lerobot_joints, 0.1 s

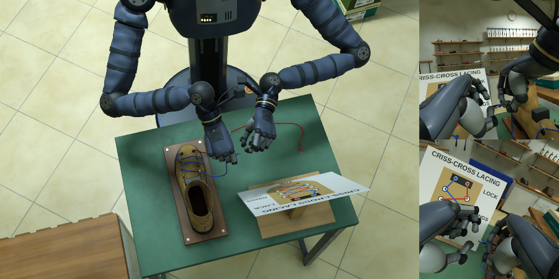R joints 49 24 -53 118 23 -87 66, 535 -11 175, 16 28 -95, 98 4 18, 0, tips 18 37 106, 19 53 108, 7 45 63, -10 42 56, -22 42 51. L joints 41 41 -69 127 -23 -54 107, 526 22 189, 56 -59 -58, -78 -13 -62, 6, tips 18 -32 107, 18 -62 108, 6 -43 74, -10 -41 65, -22 -40 58. Torso joints 703. Base. Camera 1085 -153 1589, -40 5 -92, 14 99 -1
{"right_j1.pos": 48.8, "right_j2.pos": 23.7, "right_j3.pos": -52.7, "right_j4.pos": 118.3, "right_j5.pos": 22.6, "right_j6.pos": -86.9, "right_j7.pos": 66.1, "right_grip.pos": 0, "right_thumb_x.pos": 17.5, "right_thumb_y.pos": 37.4, "right_thumb_z.pos": 105.9, "right_index_x.pos": 19.3, "right_index_y.pos": 52.8, "right_index_z.pos": 108.1, "right_middle_x.pos": 6.6, "right_middle_y.pos": 45.0, "right_middle_z.pos": 62.6, "right_ring_x.pos": -10.4, "right_ring_y.pos": 41.8, "right_ring_z.pos": 56.1, "right_little_x.pos": -21.9, "right_little_y.pos": 41.7, "right_little_z.pos": 50.8, "left_j1.pos": 41.5, "left_j2.pos": 41.3, "left_j3.pos": -69.1, "left_j4.pos": 126.8, "left_j5.pos": -23.2, "left_j6.pos": -54.4, "left_j7.pos": 107.4, "left_grip.pos": 6, "left_thumb_x.pos": 18.1, "left_thumb_y.pos": -31.8, "left_thumb_z.pos": 106.9, "left_index_x.pos": 17.9, "left_index_y.pos": -61.8, "left_index_z.pos": 108.2, "left_middle_x.pos": 6.2, "left_middle_y.pos": -43.0, "left_middle_z.pos": 73.8, "left_ring_x.pos": -9.8, "left_ring_y.pos": -41.0, "left_ring_z.pos": 64.7, "left_little_x.pos": -21.6, "left_little_y.pos": -39.6, "left_little_z.pos": 58.2, "t1.pos": 703.2, "forward.pos": 0.0, "left.pos": 0.0, "turn_left.pos": 0.0}

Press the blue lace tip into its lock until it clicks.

{"right_j1.pos": 50.8, "right_j2.pos": 26.1, "right_j3.pos": -54.8, "right_j4.pos": 119.4, "right_j5.pos": 22.7, "right_j6.pos": -85.5, "right_j7.pos": 59.9, "right_grip.pos": 0, "right_thumb_x.pos": 19.5, "right_thumb_y.pos": 52.4, "right_thumb_z.pos": 96.7, "right_index_x.pos": 22.0, "right_index_y.pos": 38.0, "right_index_z.pos": 97.8, "right_middle_x.pos": 6.6, "right_middle_y.pos": 44.8, "right_middle_z.pos": 63.1, "right_ring_x.pos": -10.6, "right_ring_y.pos": 42.0, "right_ring_z.pos": 55.9, "right_little_x.pos": -21.5, "right_little_y.pos": 41.7, "right_little_z.pos": 50.6, "left_j1.pos": 41.5, "left_j2.pos": 42.8, "left_j3.pos": -68.7, "left_j4.pos": 127.4, "left_j5.pos": -21.8, "left_j6.pos": -53.3, "left_j7.pos": 107.4, "left_grip.pos": 6, "left_thumb_x.pos": 18.1, "left_thumb_y.pos": -31.5, "left_thumb_z.pos": 106.4, "left_index_x.pos": 17.9, "left_index_y.pos": -61.5, "left_index_z.pos": 108.1, "left_middle_x.pos": 6.1, "left_middle_y.pos": -43.2, "left_middle_z.pos": 74.3, "left_ring_x.pos": -9.8, "left_ring_y.pos": -40.0, "left_ring_z.pos": 65.7, "left_little_x.pos": -21.3, "left_little_y.pos": -39.7, "left_little_z.pos": 58.2, "t1.pos": 703.1, "forward.pos": 0.0, "left.pos": 0.0, "turn_left.pos": 0.0}
